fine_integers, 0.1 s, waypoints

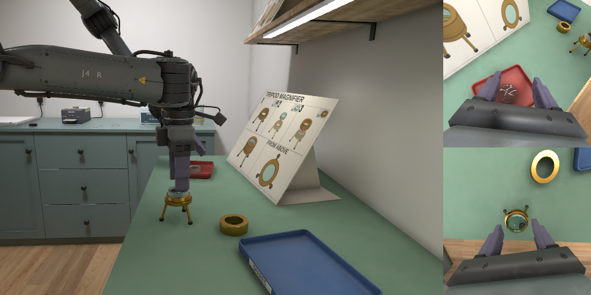R 355 -102 94, 0 0 -100, -4 -100 0, 60. L 466 196 70, 37 -68 -63, -88 -47 0, 65. Base. Camera 218 -729 317, 34 91 -23, 94 -34 2
35485,-10241,9405,-31400,594,-54,5984,46610,19593,6990,21470,-12831,10173,6526,0,0,0

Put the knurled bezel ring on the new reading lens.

36749,-11507,10405,-31401,577,-83,7984,44143,15556,7339,21531,-12938,10030,8970,5,52,0
